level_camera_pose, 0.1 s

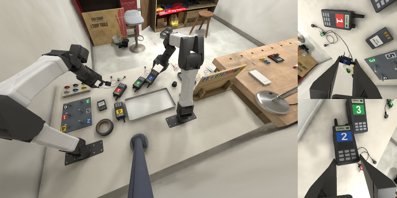R 54 544 586, -44 90 -5, -81 -37 45, 59. L -300 482 399, -10 92 37, -51 27 -81, 36. Camera 1430, 0 85 52, 100 0 0
R513636396456590495419463545059 L425620350490592537449527419036

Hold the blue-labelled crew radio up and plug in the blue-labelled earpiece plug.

R507633392458591494419465547049 L425620350490592537449527419026
